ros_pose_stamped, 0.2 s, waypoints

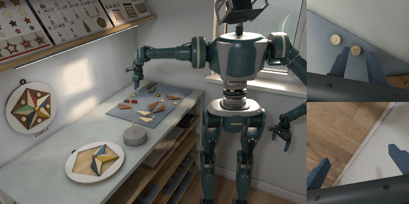R 39 -334 630, 0 2 -100, 95 33 1, 110. L 373 660 922, 3 21 -98, 98 -20 -1, 34. Base. Camera -1276 303 1700, 87 12 -48, 10 -99 -8
right_pose: {position: {x: 0.0387, y: -0.3338, z: 0.6299}, orientation: {x: -0.581, y: -0.814, z: -0.008, w: 0.004}}
right_gripper: {position: 0.1100}
left_pose: {position: {x: 0.3729, y: 0.6604, z: 0.9225}, orientation: {x: -0.769, y: -0.630, z: -0.080, w: 0.070}}
left_gripper: {position: 0.0338}
base: {forward: 0.0000, left: 0.0000, turn_left: 0.000}

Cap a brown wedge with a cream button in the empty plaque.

left_pose: {position: {x: 0.3707, y: 0.6594, z: 0.9014}, orientation: {x: -0.769, y: -0.630, z: -0.080, w: 0.071}}
base: {forward: -0.0001, left: 0.0000, turn_left: 0.000}
